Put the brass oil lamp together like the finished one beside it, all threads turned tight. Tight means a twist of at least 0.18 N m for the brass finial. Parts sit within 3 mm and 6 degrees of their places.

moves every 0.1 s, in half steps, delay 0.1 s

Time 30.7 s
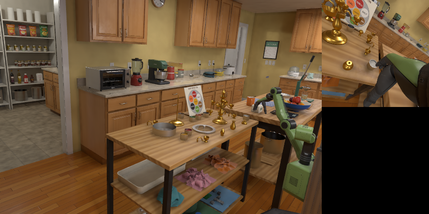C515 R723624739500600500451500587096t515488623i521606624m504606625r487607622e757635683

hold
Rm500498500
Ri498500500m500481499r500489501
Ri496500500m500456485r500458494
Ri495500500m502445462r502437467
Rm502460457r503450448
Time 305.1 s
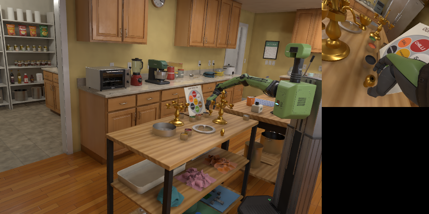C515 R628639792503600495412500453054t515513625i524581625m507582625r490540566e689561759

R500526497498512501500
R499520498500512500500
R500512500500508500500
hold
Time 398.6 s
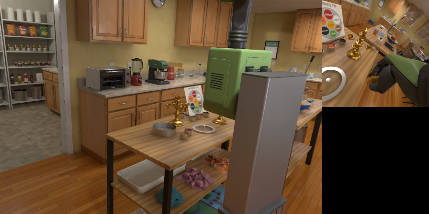C515 R623581660500600500568500573023t515526624i524563626m506565625r490543555e616549570

R499456498e502458499
R499460498e500460500
R500470500e500464497
R500482500e500476497
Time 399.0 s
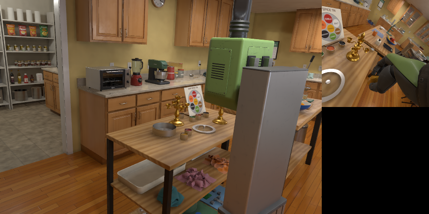C515 R623573660500600500568500573023t515526624i524563626m506565625r490543555e616540570

Re502488499
R499498498
hold
hold
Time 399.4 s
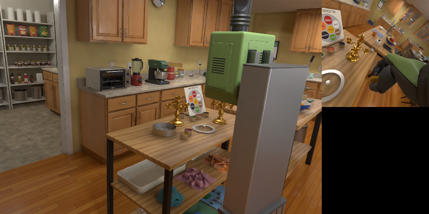C515 R623571660500600500568500573023t515526624i524563626m506565625r490543555e616537569

hold
B500500501
B500500505
B500500512
B500500520
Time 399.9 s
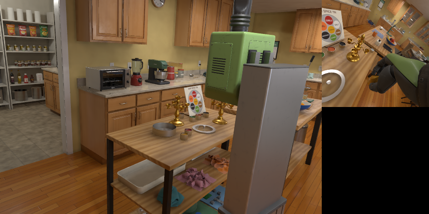C515 R622571661500600500568500574023t515526624i524563626m506565625r490543555e615537570

B500500527
R494498499 B500500533
B500500539
B500500545
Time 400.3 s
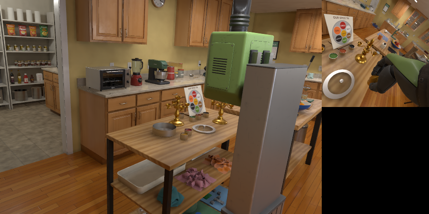C515 R604571664500600500561500579023t515526624i524563626m506565625r490543555e607537572

B500500551
B500500556
B500500562
R496498498 B500500567
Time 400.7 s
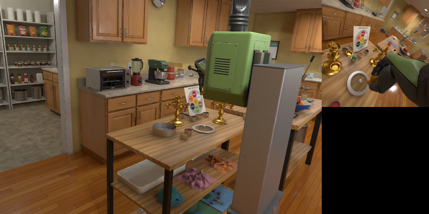C515 R573571666500600500549500587023t515526624i524563626m506565625r490543555e590537576

B500500571
B500500574
B500500578
B500500581
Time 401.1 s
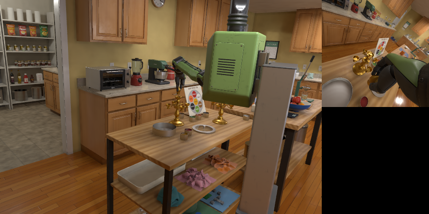C515 R529571662500600500530500595023t515526624i524563626m506565625r490543555e565537577

B500500584
B500500586
B500500589
R498496497 B500500590
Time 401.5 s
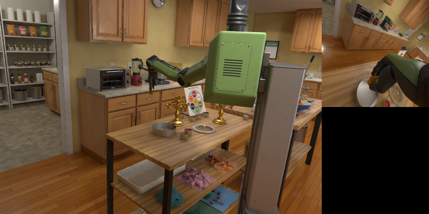C515 R481571645500600500506500600023t515526624i524563626m506565625r490543555e537537571

B500500591
B500500590
B500500590
B500500589
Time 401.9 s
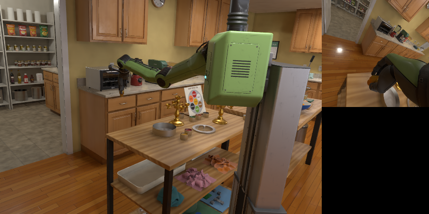C515 R435571615500600500480500598023t515526624i524563626m506565625r490543555e508537558

B500500588
R502498499 B500500585
R502498499501500502500 B500500583
B500500580
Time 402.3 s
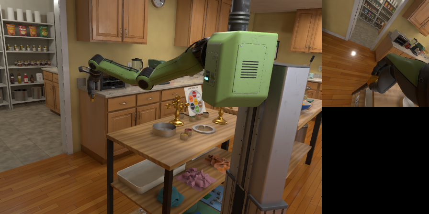C515 R400571576500600500457500590023t515526624i524563626m506565625r490543555e485537539

B500500577
B500500572
R501498502 B500500569
B500500564
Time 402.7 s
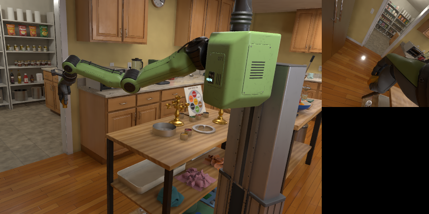C515 R378571536500600500438500579023t515526624i524563626m506565625r490543555e469538517

B500500559
B500500553
B500500547
R501498502 B500500541
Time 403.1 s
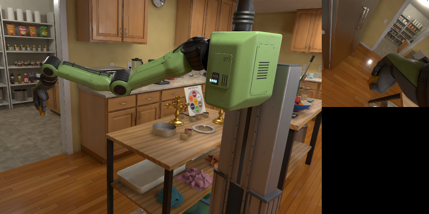C515 R368571503500600500426500568023t515526624i524563626m506565625r490543555e460538498

B500500535
B500500529
R501498502 B500500522
B500500516
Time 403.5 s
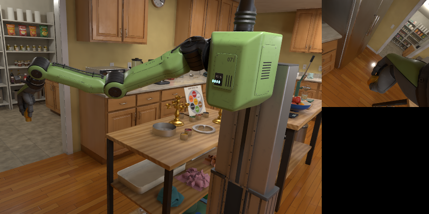C515 R364571483500600500420500560023t515526624i524563626m506565625r490543555e456538486

R501498504500502500500 B500500509
hold
hold
hold
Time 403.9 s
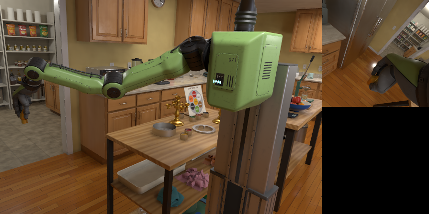C515 R364571479500600500419500559023t515526624i524563626m506565625r490543555e455538483

hold
hold
B501500498
Rt501515496i499492498 B507500490
B515500477
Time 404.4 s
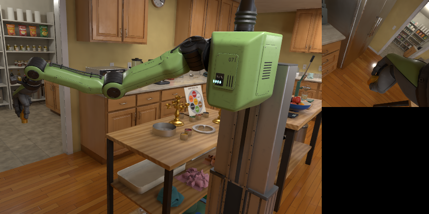C515 R363571479500600500419500559023t515526624i524563626m506565625r490543555e455537483

R498500501 B523499462
R496502501 B530499450
R497502502 B538498440
B543497432
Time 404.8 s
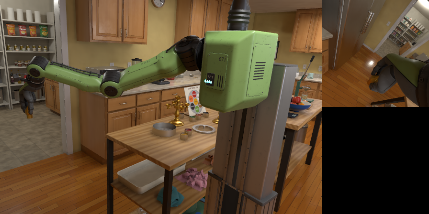C515 R360571497500600500427499568023t515526624i524563626m506565625r490543555e452538489

R498500501 B547497425
B549496422
B551496420
R500500503 B550496421
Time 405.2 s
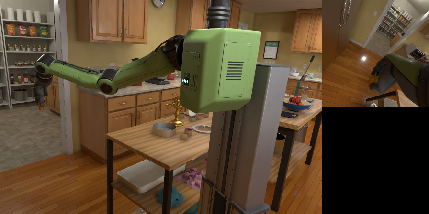C515 R358571531500600501443499582023t515526624i524563626m506565625r490543555e446537502

B548497426
R503498500 B545497429
B540497435
B534498445
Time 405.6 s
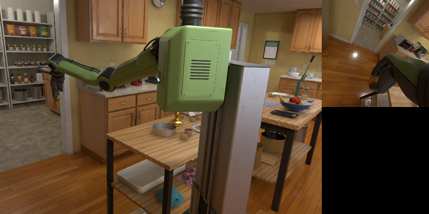C515 R363571563500600501462500593023t515526624i524563626m506565625r490543555e443537517

R503496498 B527498458
R502496496 B519499471
B511499483
R502496493
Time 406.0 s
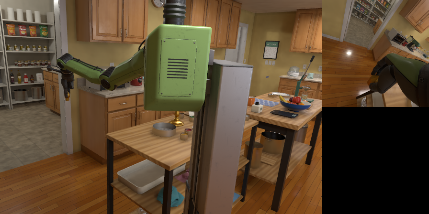C515 R369572580500600500473500596023t515526624i524563626m506565625r490543555e444537526

hold
hold
hold
hold
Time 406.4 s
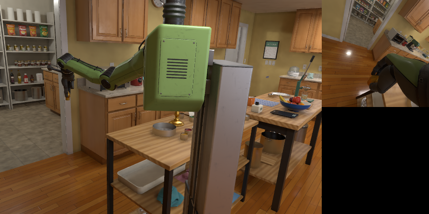C515 R369571579500600500473500596023t515526624i524563626m506565625r490543555e443538526

R498500501
hold
hold
hold
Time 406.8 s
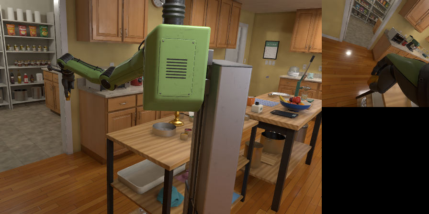C515 R369571580500600500473500596023t515526624i524563626m506565625r490543555e444537527

B501500500
B503500498
B507500496
B511500493
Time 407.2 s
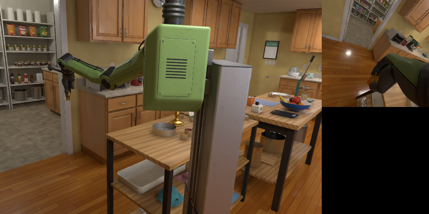C515 R370571581500600500474500596023t515526624i524563626m506565625r490543555e443537527

B515500491
B518500489
B522500487
B526500484
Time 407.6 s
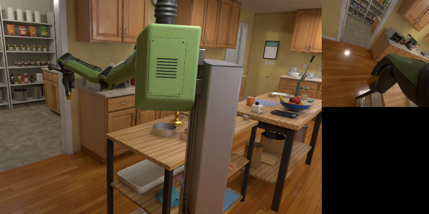C515 R368571585500600500477500597023t515526624i524563626m506565625r490543555e441537529

B531500481
B534500479
R498500501 B537499476
B541499472
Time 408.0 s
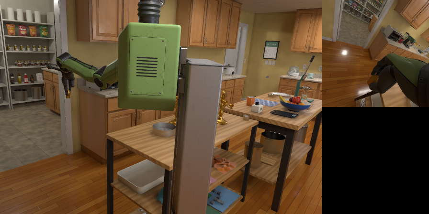C515 R364571593500600500483500598023t515526624i524563626m506565625r490543555e434537532

B545499470
B548499469
B550499465
Rt503515496 B553498462
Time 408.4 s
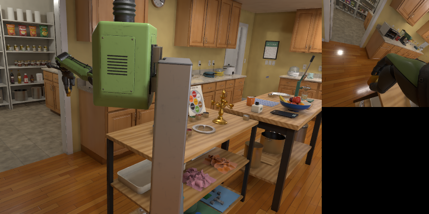C515 R361571605500600500491500600023t515526624i524563626m506565625r490543555e425537538

B556498461
R503500500 B559498459
B563498458
B565497455
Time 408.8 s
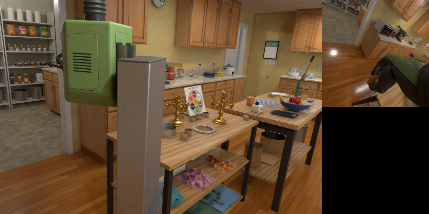C515 R358571622500600500503500600023t516526624i524563626m506565625r490543555e414537548

B567497454
B568497453
B570497453
R503498500 B573497451
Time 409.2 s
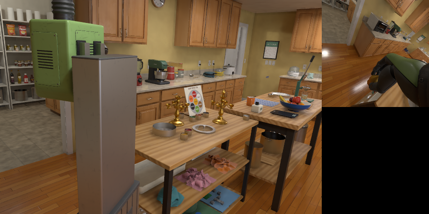C515 R357571641500600500516500599023t516526624i524563626m506565625r490543555e403538560

Rt500515496i499491497 B575496450
B576496448
B577496447
B578496448
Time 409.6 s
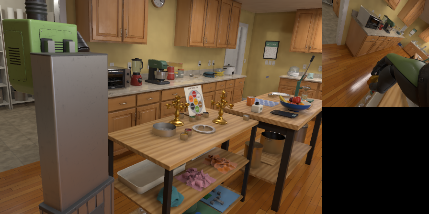C515 R359571663500600500531499595022t515526624i525562626m506565625r490543555e393537575

B578496447
B579496446
B580496446
B581495445
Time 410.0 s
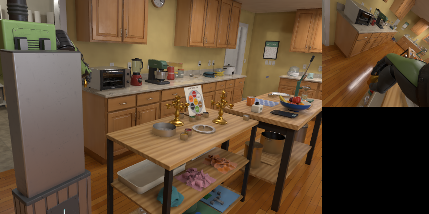C515 R364571684500600500545499589022t515526624i525562626m506565625r490543555e384537593

B581495445
B581496446
B580496448
B579496447
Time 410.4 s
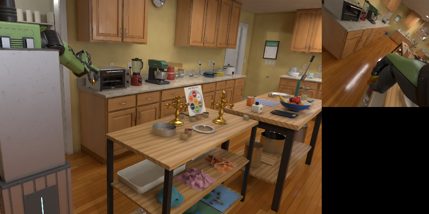C515 R373571706500600500559500581022t515526624i525562626m506565625r490543555e378537612

Rt502515496 B579496447
B579496448
B577496448
B575496449
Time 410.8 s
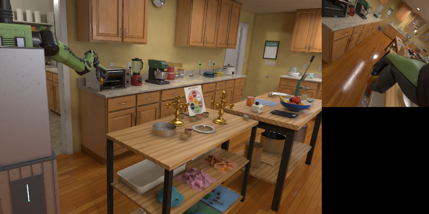C515 R385571725501600500571499571022t515526624i525562626m506565625r490543555e376537632

B574496451
B573496452
B571496454
B569497456
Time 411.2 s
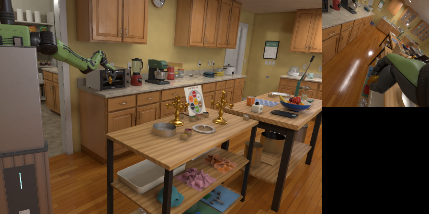C515 R400571741501600500580500559022t515526624i525562626m506565625r490543555e376537651

B567497458
B564497459
B562497460
R500498497 B559498463
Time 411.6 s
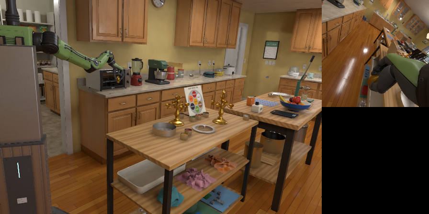C515 R414571754501600500588500548022t515526624i525562626m506565625r490543555e379537667

B557498465
B554498466
B551499468
B548499471
